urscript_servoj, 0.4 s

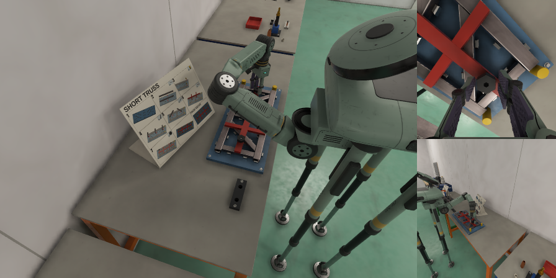R joints 3 113 82 110 66 89 -151, 437 -394 78, 0 0 -100, 60 -80 0, 44. Torso joints 573. Base. Camera 416 707 919, 16 -63 -76, -97 -24 0
servoj([0.0521, 1.9659, 1.4364, 1.9155, 1.1577, 1.5591, -2.6372])
rq_move(161)
set_torso([0.573])
set_base([0.000, 0.000, 0.0000])

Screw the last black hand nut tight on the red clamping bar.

servoj([0.0524, 1.9651, 1.4371, 1.9154, 1.1581, 1.5590, -2.6355])
rq_move(205)
set_base([0.000, 0.000, 0.0001])
